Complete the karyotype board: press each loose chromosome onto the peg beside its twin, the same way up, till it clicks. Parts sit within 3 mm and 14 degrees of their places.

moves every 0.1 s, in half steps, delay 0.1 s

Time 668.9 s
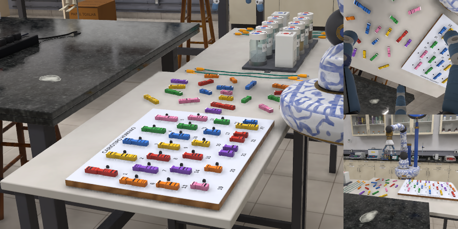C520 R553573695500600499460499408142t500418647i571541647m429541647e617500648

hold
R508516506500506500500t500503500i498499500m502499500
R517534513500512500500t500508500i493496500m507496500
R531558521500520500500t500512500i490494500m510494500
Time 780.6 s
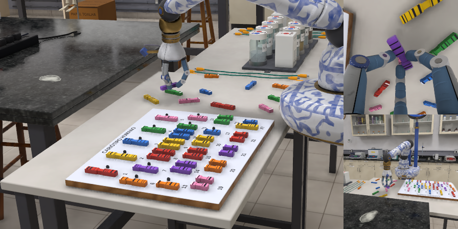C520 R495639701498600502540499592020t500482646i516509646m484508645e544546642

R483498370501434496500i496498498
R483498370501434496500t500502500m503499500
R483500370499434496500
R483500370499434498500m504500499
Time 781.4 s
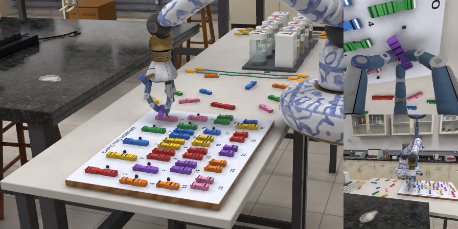C520 R489639650499600502452498588020t500482646i516509646m485508646e553538619

R483500370499434498500
R483500370499434498500
R483500370499434498500
R483500370497434499500
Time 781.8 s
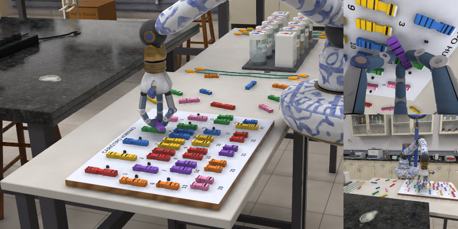C520 R485639619500600501413499550020t500482646i516508646m485508646e557540609

R485500369497434499500e502528463
R486502371497436499500
R488506388500442500500
R489512409498452501500
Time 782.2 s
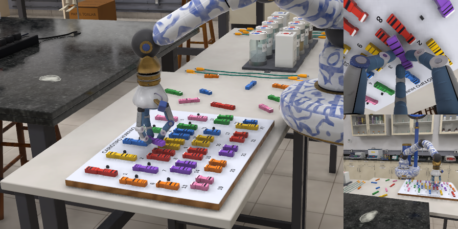C520 R482639593500600501400500506020t500482646i516508646m485508646e556547602

R492516435498466501500
R494518460497480499500
R497512480498490501500
hold
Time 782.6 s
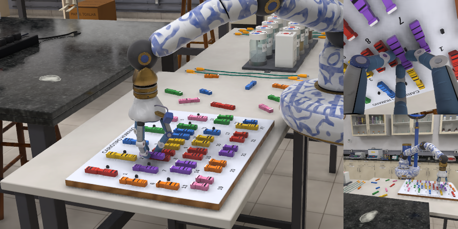C520 R480642583501600500401501488020t500482646i516508646m485508646e555552600

Ri495499498m503499499
hold
R500502500
R497506499
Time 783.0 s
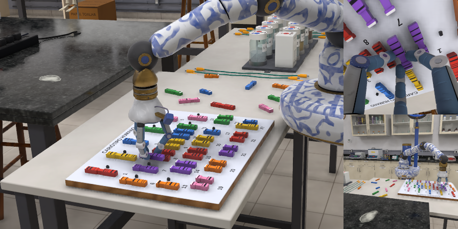C520 R480643583500600500401500488020t500482646i515509646m484508646e554552600

R497510499i496498498
R497512499
R500510500m504500499
R500508500
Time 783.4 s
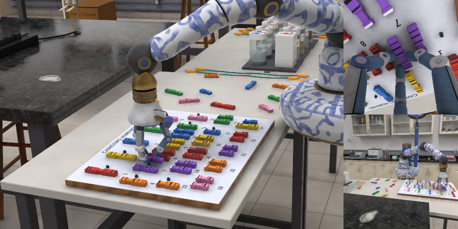C520 R480645583500600500401500488020t500482646i515509646m484508646e554554600

R500508500
R500508500
R500508500
hold
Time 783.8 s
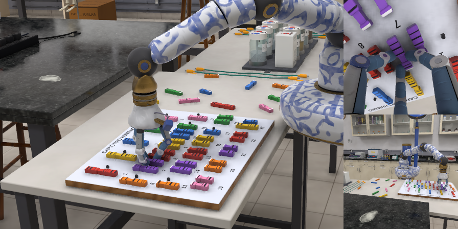C520 R480647583500600500401500488020t500482646i515509646m484509646e553555600

Rt500501500i495498498m504499498
hold
hold
R501500502i498499499m502500499
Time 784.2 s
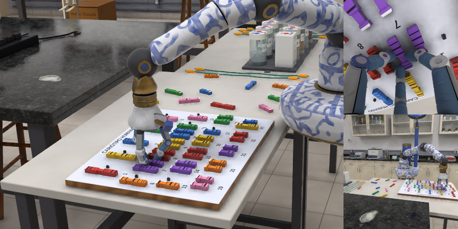C520 R480647583500600500401500488019t500482646i515509646m485508645e553555600

R501498504t500500499i500500501m500500501
R501496504t500499500i501501500m499501500
R501492502t500498500i501501500m498501500
R501484502t500497500i502501499
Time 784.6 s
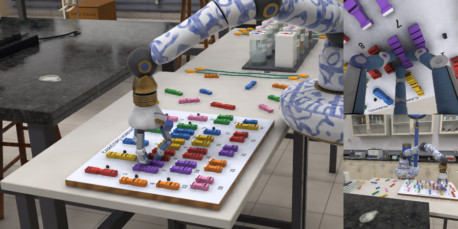C520 R480646583500600500401500488022t500481646i517510646m483509646e553554600

R500478500500498500500t500497500m498502500
R500478500502486499500m498501500
R499486498502474499500t500501501i499500501m501500501
R501492496500466500500t500507501i494497501m507497501
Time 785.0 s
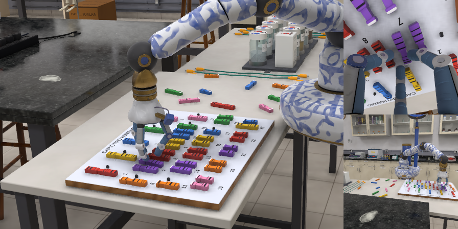C520 R480643583500600500402500481027t500478646i518510646m481510646e554553600

R500498494500466500500t500510501i491495501m509495501
R499502492500466500500t500504499i495497498m506497498
R498504494500466500500t500516492i480488488m520488487
R499506496500466500500t500503500i497498500m502499500
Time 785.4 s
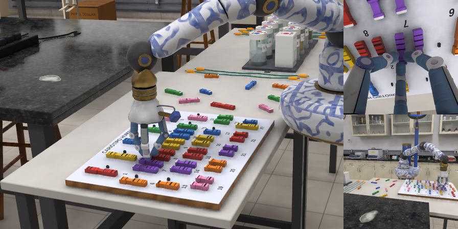C520 R480643582500600500409500457009t500487646i511506645m490506645e553552601

R499508498500468500500t500510495i488493493m512493493
R500512500500478500500t500504498i494497497m506497497
R501514502t500498502i502502502m497502502
R501518502t500499501i500501501m500501501
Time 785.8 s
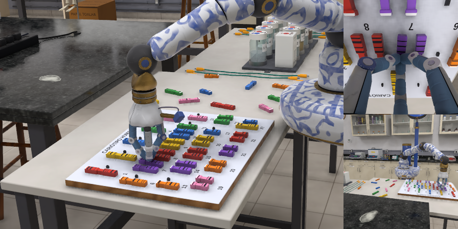C520 R479645581500600500419500441000t500492644i507503644m493503644e552553602

R500524500t500503499i496498498m504498498
R500530500t500509495i487492492m513492491e497518491
R500532500t500514492i481489487m519489486
Rt500514492i480488486m520488485
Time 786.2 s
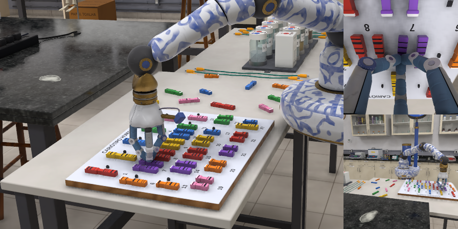C520 R480645582499600500419499441000t500494643i505504643m494504644e552554601

R497526499t500515492i480487484m521488483
R497512499t500509495i486490490m515491489
R497496499t500498501i499498499m503498498
R497474499t500486504i513506503m489507503
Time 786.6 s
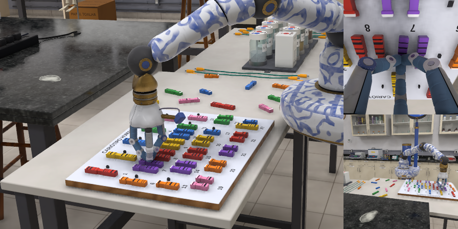C520 R480645582500600500419500441000t500494643i505504643m494503644e553554601

R500454500t500480503i518510503m483510503
R500462500t500482502i517510502m483510502
Ri510506501
hold
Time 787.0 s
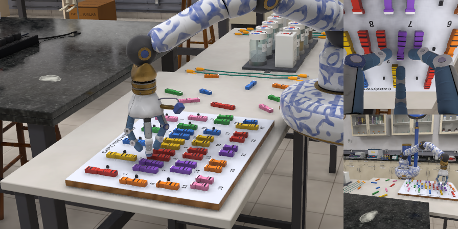C520 R479639581499600500419500441035t500473646i522512646m478512646e554551602

hold
R505500520500510500500
R511500543500520500500
R517498572500532500500
